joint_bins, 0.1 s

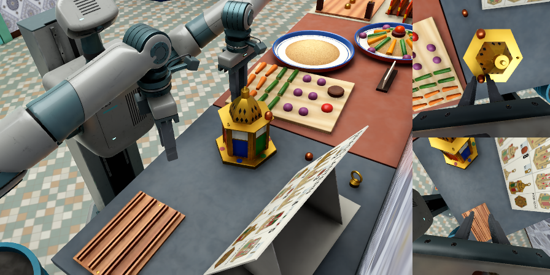R joints 123 29 -83 108 -54 102 23, 454 -98 240, 0 0 -100, 88 -47 0, 42. L joints 135 55 -103 132 -55 91 76, 386 254 152, 0 0 -100, 2 -100 0, 27. Torso joints 488. Base. Camera 939 -449 794, -53 52 -67, 75 66 -8

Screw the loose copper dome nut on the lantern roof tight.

128 128 128 128 128 128 128 85 121 129 136 127 128 132 88 36 128 128 128 128
